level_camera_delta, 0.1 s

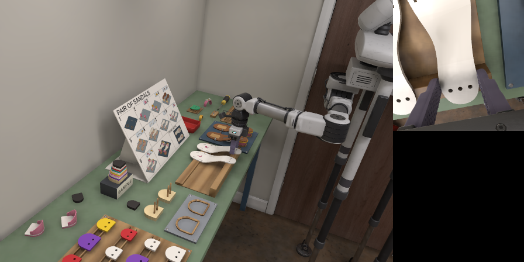R 243 710 1201, 0 100 0, 38 0 92, 48. Base. Camera 761, 5 47 88, 99 -11 0

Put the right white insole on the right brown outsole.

R500486501500500500490 B500500500
